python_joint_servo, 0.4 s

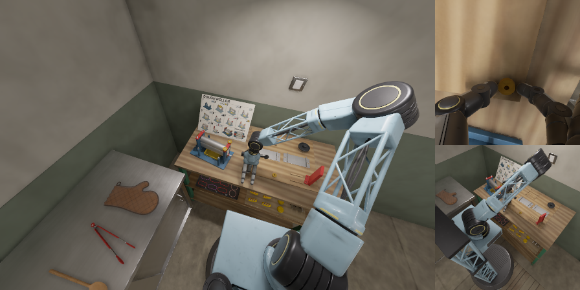R joints 23 58 49 123 -77 41 -103, 560 178 894, 0 0 -100, -100 -10 0, 31, tips 0 -28 176, 30 123 158, 0 26 178, -30 125 157. Torso joints 632. Base. Head 17 52. Camera 12 248 1775, 59 17 -79, 29 -96 1
arm.servo_j([0.395, 1.015, 0.859, 2.144, -1.347, 0.710, -1.806])
arm.gripper.move(0.031)
arm.move_thumb(0.000, -0.028, 0.176)
arm.move_index(0.030, 0.123, 0.158)
arm.move_middle(0.000, 0.026, 0.178)
arm.move_ring(-0.030, 0.125, 0.157)
torso.move(0.632)
base.move(0.000, 0.000, 0.000)
head.move(0.289, 0.901)

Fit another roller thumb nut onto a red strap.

arm.servo_j([0.394, 1.015, 0.859, 2.144, -1.349, 0.709, -1.804])
arm.gripper.move(0.012)
arm.move_thumb(0.000, -0.025, 0.175)
arm.move_index(0.030, 0.124, 0.157)
arm.move_middle(0.000, 0.019, 0.176)
arm.move_ring(-0.030, 0.124, 0.158)
head.move(0.287, 0.901)
